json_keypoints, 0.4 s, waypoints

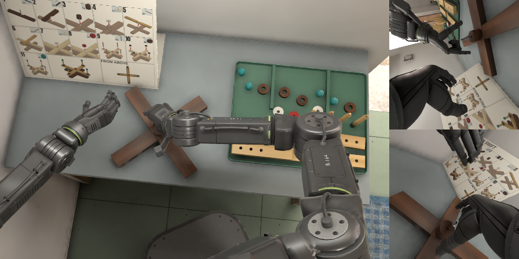R 484 -47 85, -2 14 -99, 96 26 1, 61, tips 13 -11 103, 13 89 104, 5 37 63, -9 33 59, -18 32 52. L 578 64 175, 83 -21 -51, 26 97 2, 49, tips 13 -8 104, 18 -70 106, 3 -70 105, -10 -71 102, -23 -73 91. Base. Camera 187 -37 1130, 23 -10 -97, -40 -92 0
{"right": {"points": [486.8, -63.0, 203.5, 444.9, -57.3, 84.2, 522.8, -36.1, 85.1], "thumb": [12.7, -10.8, 103.1], "index": [13.1, 88.6, 103.8], "middle": [4.8, 36.6, 63.1], "ring": [-8.6, 33.4, 58.8], "little": [-18.1, 31.9, 52.5]}, "left": {"points": [477.6, 89.3, 235.7, 586.6, 97.4, 175.3, 568.8, 30.3, 174.0], "thumb": [12.9, -8.3, 104.4], "index": [17.6, -70.3, 105.6], "middle": [3.4, -70.3, 105.1], "ring": [-10.4, -71.1, 102.2], "little": [-23.4, -73.1, 91.4]}, "base": [0.0, 0.0, 0.000]}

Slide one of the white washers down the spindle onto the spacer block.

{"right": {"points": [485.5, -94.1, 212.6, 456.2, -89.5, 93.3, 506.3, -69.9, 93.9], "thumb": [12.9, 7.8, 92.0], "index": [12.8, 69.2, 91.3], "middle": [4.8, 36.6, 62.9], "ring": [-8.6, 33.4, 55.1], "little": [-18.1, 32.9, 49.9]}, "left": {"points": [477.8, 89.3, 235.6, 586.8, 97.4, 175.2, 569.0, 30.3, 173.9], "thumb": [13.0, -8.0, 104.4], "index": [17.6, -70.5, 105.6], "middle": [3.4, -70.2, 105.0], "ring": [-10.4, -70.9, 102.2]}, "base": [0.0, -0.1, 0.000]}
